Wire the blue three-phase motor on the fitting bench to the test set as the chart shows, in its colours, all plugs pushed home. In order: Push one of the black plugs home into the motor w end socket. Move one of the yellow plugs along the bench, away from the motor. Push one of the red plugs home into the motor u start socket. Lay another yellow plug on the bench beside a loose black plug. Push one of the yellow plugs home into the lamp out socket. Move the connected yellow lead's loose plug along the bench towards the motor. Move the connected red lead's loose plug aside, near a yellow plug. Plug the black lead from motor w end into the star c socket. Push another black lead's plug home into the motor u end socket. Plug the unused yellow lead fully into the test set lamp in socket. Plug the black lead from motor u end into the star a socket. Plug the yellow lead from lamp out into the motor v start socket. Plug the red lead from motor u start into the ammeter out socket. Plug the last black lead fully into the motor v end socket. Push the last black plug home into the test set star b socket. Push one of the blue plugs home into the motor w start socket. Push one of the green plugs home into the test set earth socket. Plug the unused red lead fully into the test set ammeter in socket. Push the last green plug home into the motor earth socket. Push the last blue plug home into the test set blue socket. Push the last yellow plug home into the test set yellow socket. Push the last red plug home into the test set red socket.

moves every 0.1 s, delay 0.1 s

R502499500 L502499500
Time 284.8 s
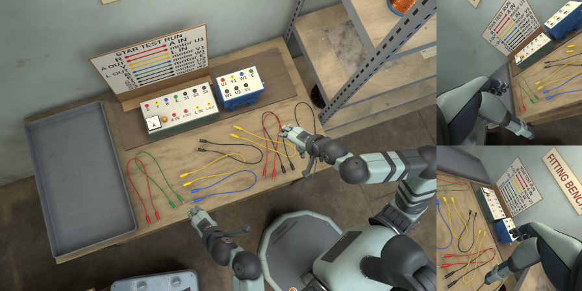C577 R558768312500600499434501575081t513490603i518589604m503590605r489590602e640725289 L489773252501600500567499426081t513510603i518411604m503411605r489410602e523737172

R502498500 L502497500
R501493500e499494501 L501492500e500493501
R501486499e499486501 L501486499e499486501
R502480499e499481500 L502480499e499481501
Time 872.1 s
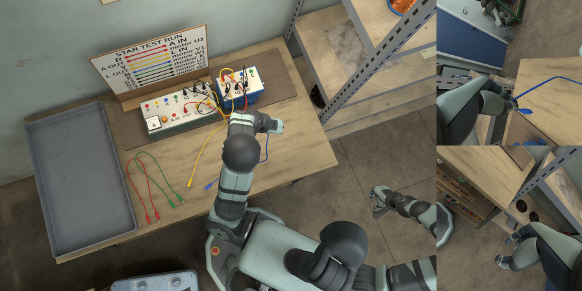C577 R644825271502594466491534594017t512519604i513560605m506536562r492534555e657712226 L545798332492597523401490508000t511464604i514458605m506462552r492464547e512692289

L514530485489512498500
L511530489490511498500
L507528492492510498500
L503523495494508498500
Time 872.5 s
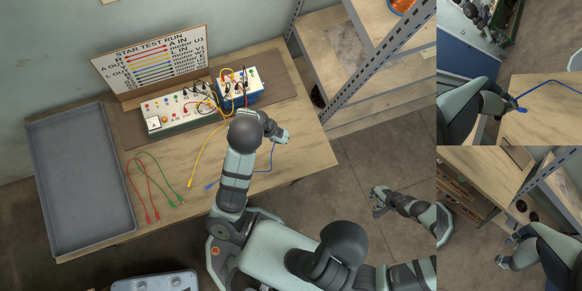C577 R644825271502594466491534594017t512519604i513560605m506536562r492534555e657712225 L552811325498600508404496528000t511464604i514458605m506462552r492464547e515702303

L501517498495506498500
L500508499
L499502499
hold
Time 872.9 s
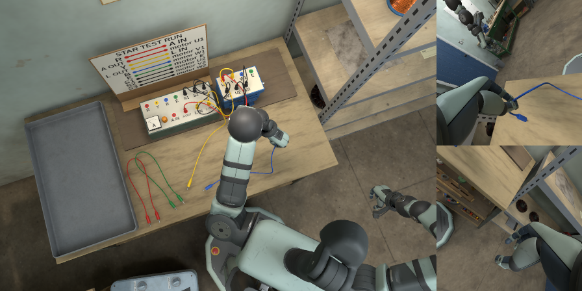C577 R644825271502594466491534594017t512519604i513560605m506536562r492534555e657712225 L553819324500600500407500537000t511464604i514458605m506462552r492464547e516710310

hold
hold
hold
hold
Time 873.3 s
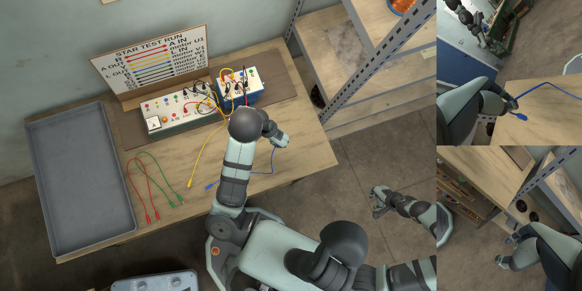C577 R644825271502594466491534594017t512519604i513560605m506536562r492534555e657712225 L554819324500600500407500536000t511464604i514458605m506462552r492464547e516711310

hold
L499504499
L499510499
L498517499
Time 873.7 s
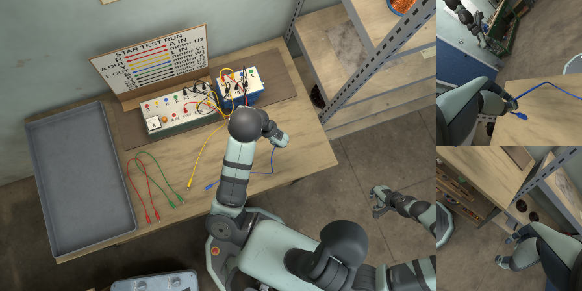C577 R644825271502594466491534594017t512519604i513560605m506536562r492534555e657712225 L553820324500600500407500536000t511464604i514458605m506462552r492464547e516711311

L497522500
L496523502
L493523502
L490521503
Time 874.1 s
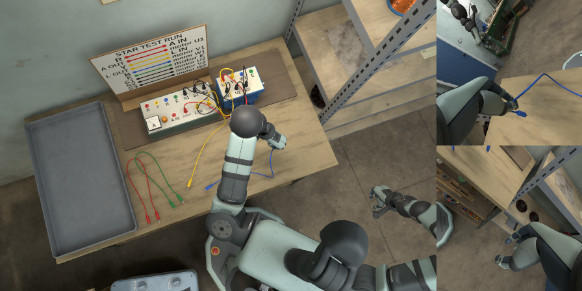C577 R644825271502594466491534594017t512519604i513560605m506536562r492534555e657712225 L553829325500600500407500536000t511464604i514458605m506462552r492464547e517718315

L487519504
L485517505
L483516505i503515494
L482516506
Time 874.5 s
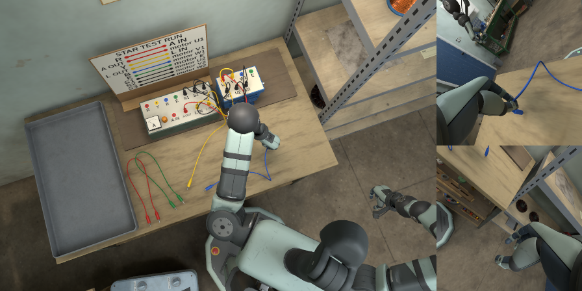C577 R644825271502594466491534594017t512519604i513560605m506536562r492534555e657712225 L547838327500600500407500536000t511464604i514458605m506462552r492464547e515726320

L482516506
L482515506t503484494
L482514506
L483515506
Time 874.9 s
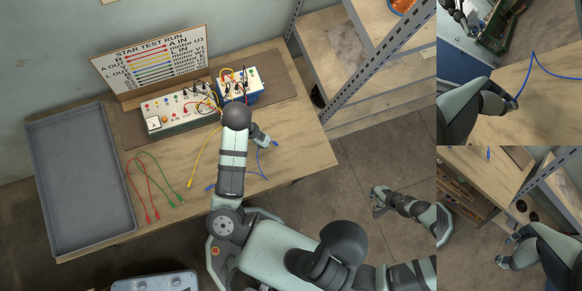C577 R644825271502594466491534594017t512519604i513560605m506536562r492534555e657712225 L540845330500600500407500536000t511464605i514458605m506462552r492464547e511733323

L483516506
L485515505
L488513504
L491511503
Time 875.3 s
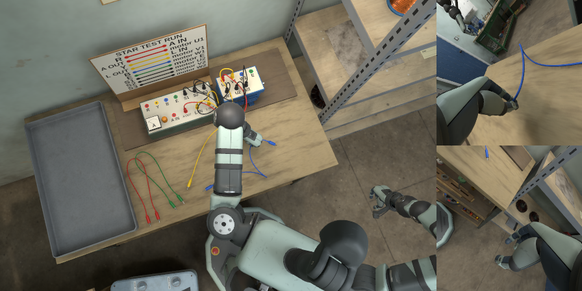C577 R644825271502594466491534594017t512519604i513560605m506536562r492534555e657712225 L533852332500600500407500537000t511464605i514458605m506462552r492464547e507740325

L493508501
L497504500
hold
L500499499
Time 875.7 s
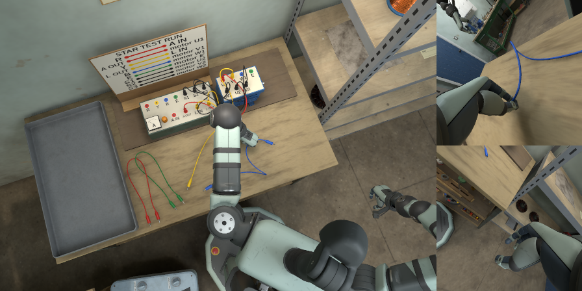C577 R644825271502594466491534594017t512519604i513560605m506536562r492534555e657712225 L530856334500600500407500537000t511464605i514458605m506462552r492464547e505744326

hold
hold
hold
L499502499
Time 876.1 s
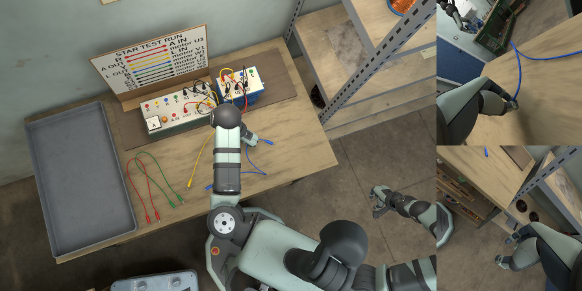C577 R644825271502594466491534594017t512519604i513560605m506536562r492534555e657712225 L530856334500600500407500537000t511464605i514458605m506462552r492464547e505744326

L500504499t502492497i501507497m500501502r500501502
L500497499t502506499i500493500m500502506r500502505
L500487499t501516500i498481501m500500507r500501506
L499480499t502516500i499483500m500499506r500501505
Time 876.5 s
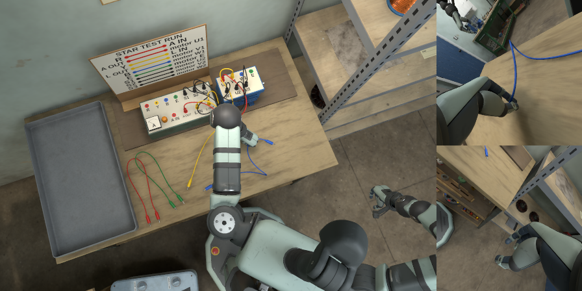C577 R644825271502594466491534594017t512519604i513560605m506536562r492534555e657712225 L530855334500600500407500536000t512467604i514455605m506464556r492466550e505745326

L499476499t500512500i499488500m500500505r500501504
L500475499
L499478499m500500501
L499486499m500500501
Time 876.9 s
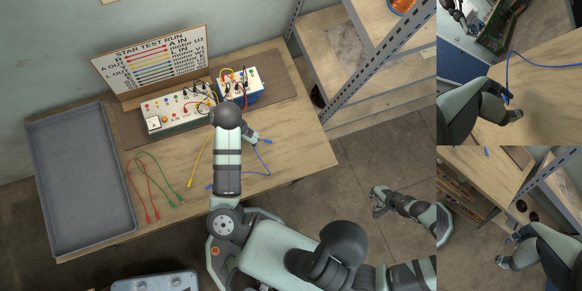C577 R644825271502594466491534594017t512519604i513560605m506536562r492534555e657712225 L530845334500600500407500536016t512481604i513440605m506464562r492467555e505736324

hold
hold
hold
hold
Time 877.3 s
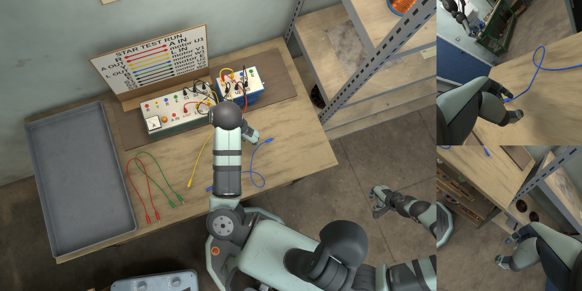C577 R644825271502594466491534594017t512519604i513560605m506536562r492534555e657712225 L530843334500600500407500536017t512481604i513440605m506463563r492467555e505733323

hold
hold
hold
hold
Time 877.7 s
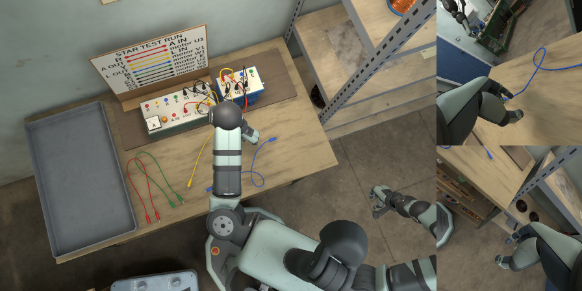C577 R644825271502594466491534594017t512519604i513560605m506536562r492534555e657712225 L530843334500600500407500536017t512481604i513440605m506464563r492467555e505733323

hold
hold
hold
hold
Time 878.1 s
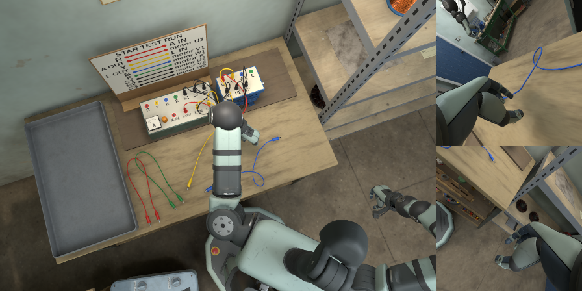C577 R644825271502594466491534594017t512519604i513560605m506536562r492534555e657712225 L530843334500600500407500536017t512481604i513440605m506464563r492467555e505733323

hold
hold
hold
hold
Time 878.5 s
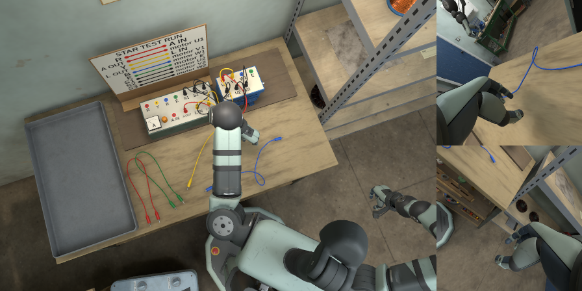C577 R644825271502594466491534594017t512519604i513560605m506536562r492534555e657712225 L530843334500600500407500536017t512481604i513440605m506464563r492467555e505733323

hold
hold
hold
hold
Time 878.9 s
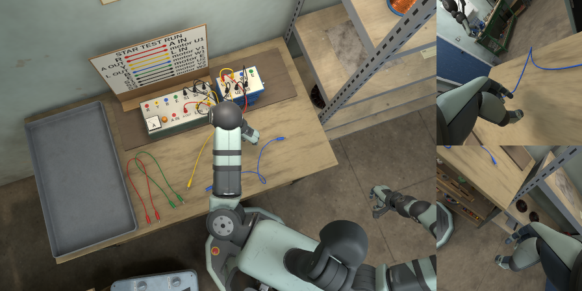C577 R644825271502594466491534594017t512519604i513560605m506536562r492534555e657712225 L530843334500600500407500536017t512481604i513440605m506464563r492467555e505733323

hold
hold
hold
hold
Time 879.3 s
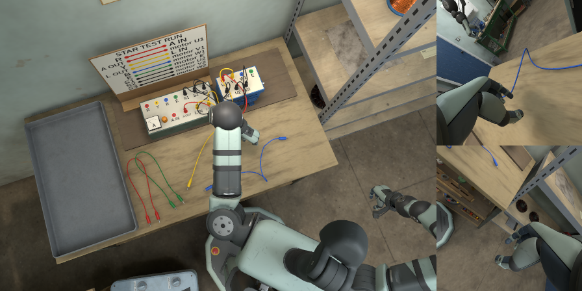C577 R644825271502594466491534594017t512519604i513560605m506536562r492534555e657712225 L530843334500600500407500536017t512481604i513440605m506464563r492467555e505733323

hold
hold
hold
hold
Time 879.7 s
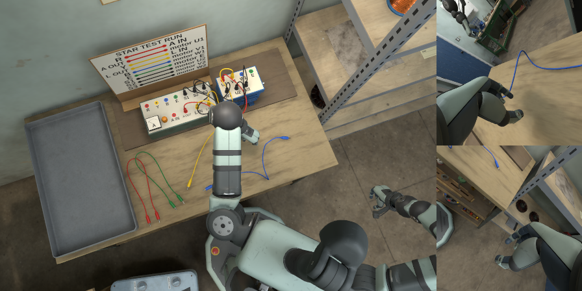C577 R644825271502594466491534594017t512519604i513560605m506536562r492534555e657712225 L530843334500600500407500536017t512481604i513440605m506464563r492467555e505733323

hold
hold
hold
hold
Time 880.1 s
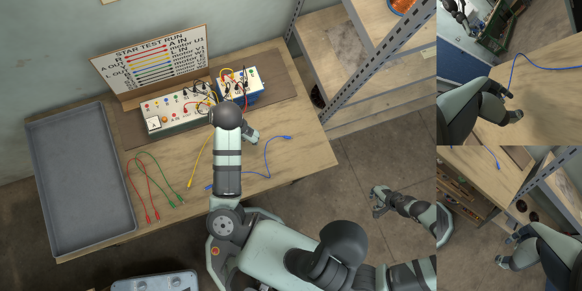C577 R644825271502594466491534594017t512519604i513560605m506536562r492534555e657712225 L530843334500600500407500536017t512481604i513440605m506464563r492467555e505733323

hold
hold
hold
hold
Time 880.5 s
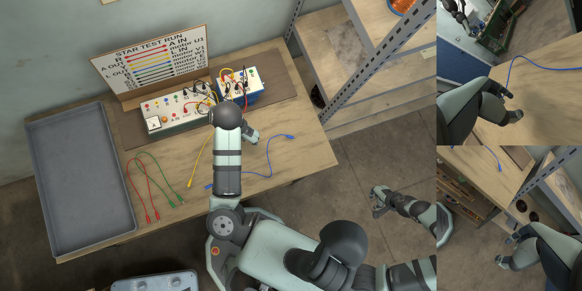C577 R644825271502594466491534594017t512519604i513560605m506536562r492534555e657712225 L530843334500600500407500536017t512481604i513440605m506464563r492467555e505733323

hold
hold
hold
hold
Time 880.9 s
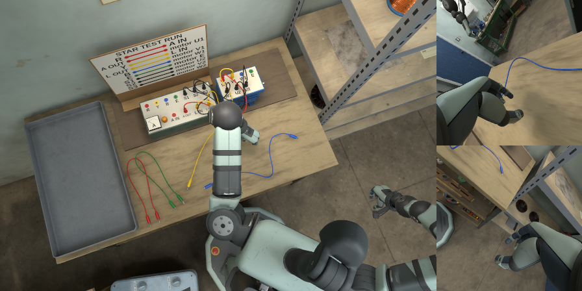C577 R644825271502594466491534594017t512519604i513560605m506536562r492534555e657712225 L530843334500600500407500536017t512481604i513440605m506464563r492467555e505733323

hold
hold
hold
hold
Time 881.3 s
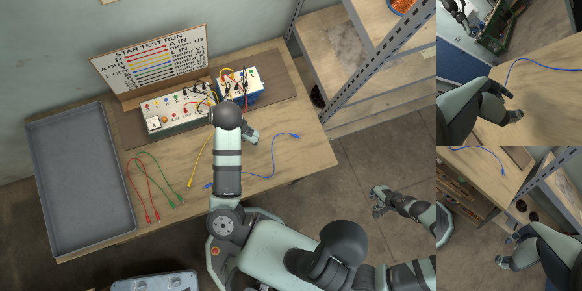C577 R644825271502594466491534594017t512519604i513560605m506536562r492534555e657712225 L530843334500600500407500536017t512481604i513440605m506464563r492467555e505733323

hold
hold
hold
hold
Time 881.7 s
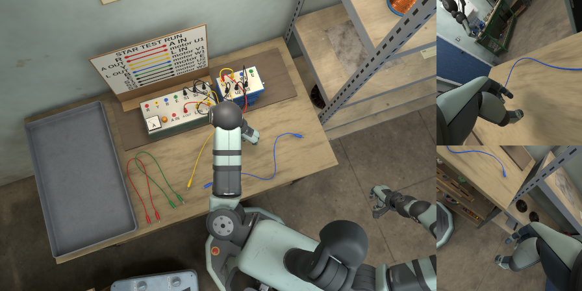C577 R644825271502594466491534594017t512519604i513560605m506536562r492534555e657712225 L530843334500600500407500536017t512481604i513440605m506464563r492467555e505733323

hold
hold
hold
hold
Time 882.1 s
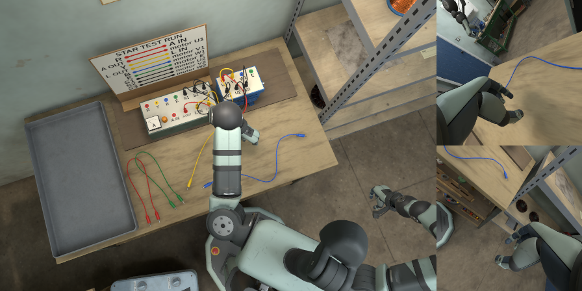C577 R644825271502594466491534594017t512519604i513560605m506536562r492534555e657712225 L530843334500600500407500536017t512481604i513440605m506464563r492467555e505733323

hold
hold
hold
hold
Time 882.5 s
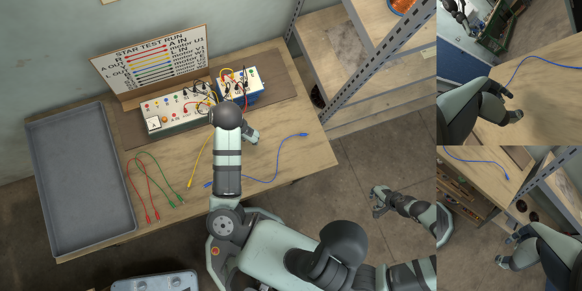C577 R644825271502594466491534594017t512519604i513560605m506536562r492534555e657712225 L530843334500600500407500536017t512481604i513440605m506464563r492467555e505733323

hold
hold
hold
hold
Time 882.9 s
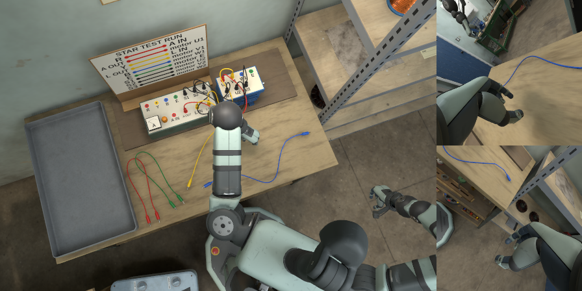C577 R644825271502594466491534594017t512519604i513560605m506536562r492534555e657712225 L530843334500600500407500536017t512481604i513440605m506464563r492467555e505733323

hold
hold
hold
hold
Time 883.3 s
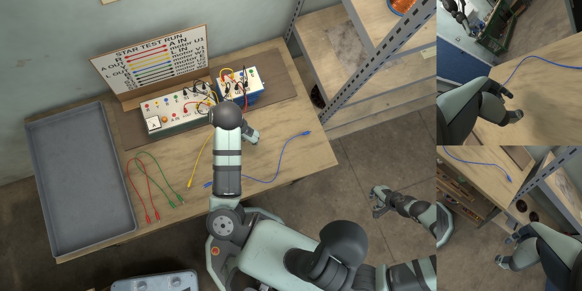C577 R644825271502594466491534594017t512519604i513560605m506536562r492534555e657712225 L530843334500600500407500536017t512481604i513440605m506464563r492467555e505733323

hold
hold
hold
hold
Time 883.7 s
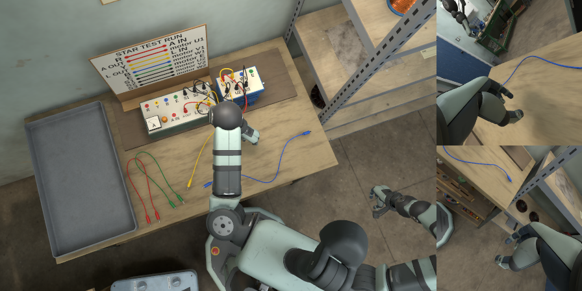C577 R644825271502594466491534594017t512519604i513560605m506536562r492534555e657712225 L530843334500600500407500536017t512481604i513440605m506464563r492467555e505733323

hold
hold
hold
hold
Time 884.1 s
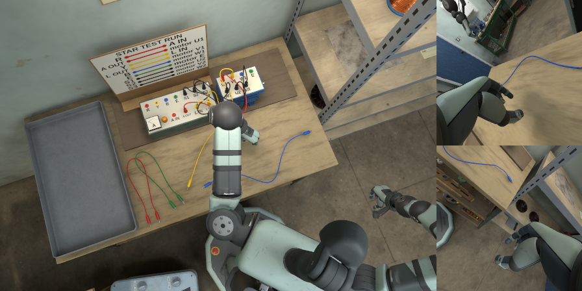C577 R644825271502594466491534594017t512519604i513560605m506536562r492534555e657712225 L530843334500600500407500536017t512481604i513440605m506464563r492467555e505733323

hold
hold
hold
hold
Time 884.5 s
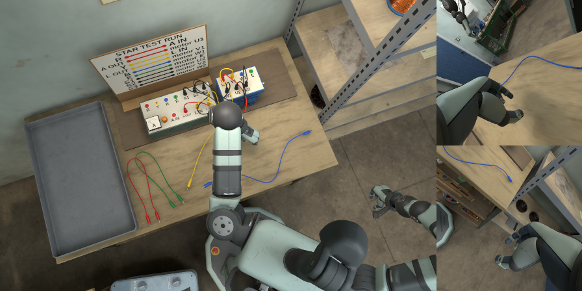C577 R644825271502594466491534594017t512519604i513560605m506536562r492534555e657712225 L530843334500600500407500536017t512481604i513440605m506464563r492467555e505733323

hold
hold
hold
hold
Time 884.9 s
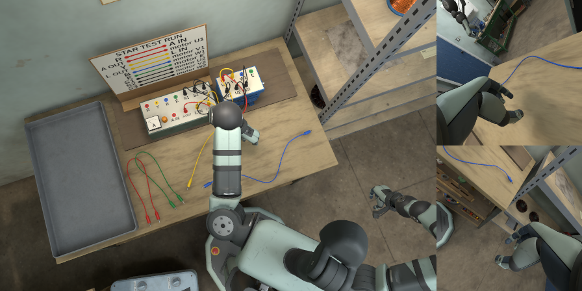C577 R644825271502594466491534594017t512519604i513560605m506536562r492534555e657712225 L530843334500600500407500536017t512481604i513440605m506464563r492467555e505733323

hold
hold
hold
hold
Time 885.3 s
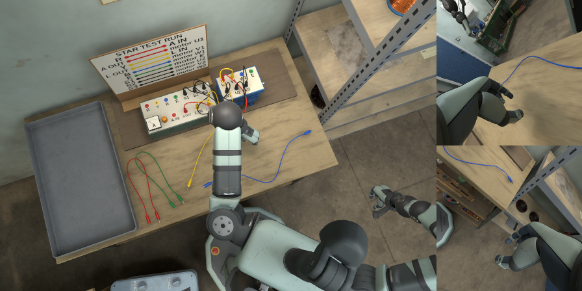C577 R644825271502594466491534594017t512519604i513560605m506536562r492534555e657712225 L530843334500600500407500536017t512481604i513440605m506464563r492467555e505733323

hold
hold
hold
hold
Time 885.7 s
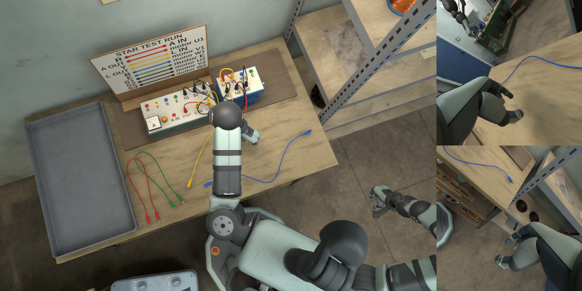C577 R644825271502594466491534594017t512519604i513560605m506536562r492534555e657712225 L530843334500600500407500536017t512481604i513440605m506464563r492467555e505733323

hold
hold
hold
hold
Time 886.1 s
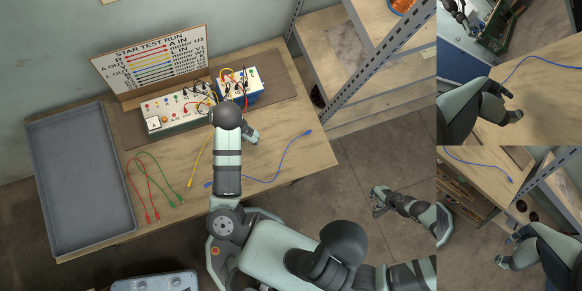C577 R644825271502594466491534594017t512519604i513560605m506536562r492534555e657712225 L530843334500600500407500536017t512481604i513440605m506464563r492467555e505733323

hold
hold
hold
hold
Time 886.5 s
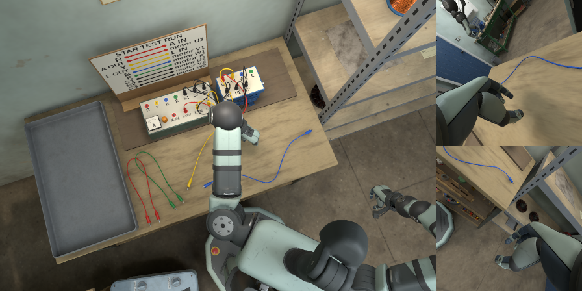C577 R644825271502594466491534594017t512519604i513560605m506536562r492534555e657712225 L530843334500600500407500536017t512481604i513440605m506464563r492467555e505733323

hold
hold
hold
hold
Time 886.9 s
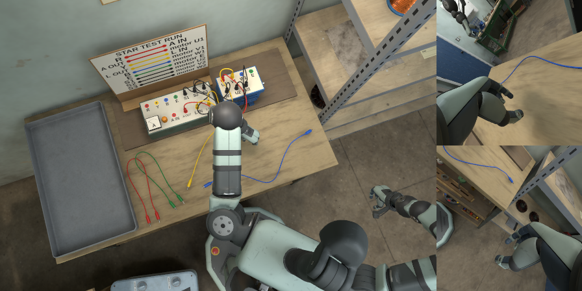C577 R644825271502594466491534594017t512519604i513560605m506536562r492534555e657712225 L530843334500600500407500536017t512481604i513440605m506464563r492467555e505733323

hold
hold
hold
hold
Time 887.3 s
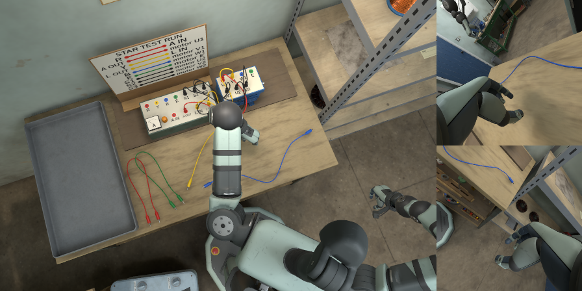C577 R644825271502594466491534594017t512519604i513560605m506536562r492534555e657712225 L530843334500600500407500536017t512481604i513440605m506464563r492467555e505733323

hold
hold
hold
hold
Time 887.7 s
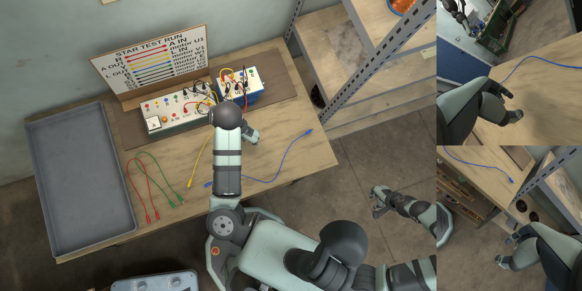C577 R644825271502594466491534594017t512519604i513560605m506536562r492534555e657712225 L530843334500600500407500536017t512481604i513440605m506464563r492467555e505733323

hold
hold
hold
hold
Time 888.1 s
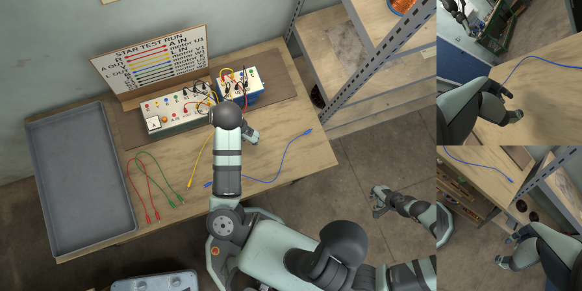C577 R644825271502594466491534594017t512519604i513560605m506536562r492534555e657712225 L530843334500600500407500536017t512481604i513440605m506464563r492467555e505733323

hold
B500500502
B500500514
B500500531
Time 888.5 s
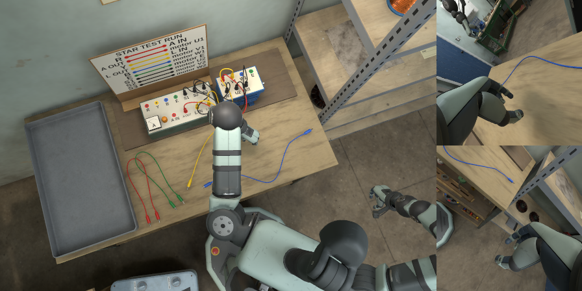C577 R644825272502594466490534594017t512519604i513560605m506536562r492534555e657712226 L529843334500600500407500536017t512481604i513440605m506464563r492467555e505733323

B500500547
B500500557
B500500559
B500500552
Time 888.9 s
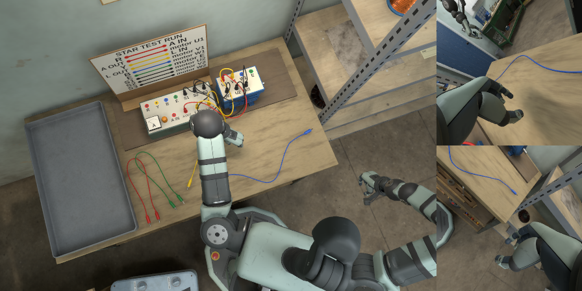C577 R634825286507594467477534591017t512519604i513560605m506536562r492534555e654712240 L511843330500600500402500522017t512481604i513440605m506463563r492467555e491733317

B500500540
B500500522
hold
hold
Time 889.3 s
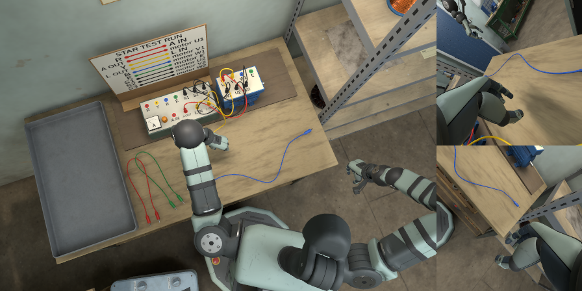C577 R626825295510594468468534588017t512519604i513560605m506536562r492534555e650712253 L499843326500600500401500512017t512481604i513440605m506464563r492467555e479733309

hold
hold
hold
L504498500499497499500
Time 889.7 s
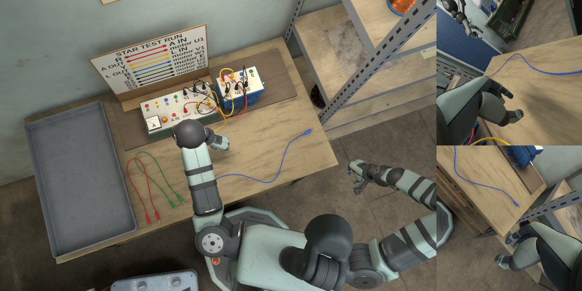C577 R627825294510594468468534589017t512519604i513560605m506536562r492534555e650712253 L500843326500600500401500512017t512481604i513440605m506463563r492467555e479733310

L510496502498492497500
L516496503497488495500
L521497504497485494500
L524498505496484494500
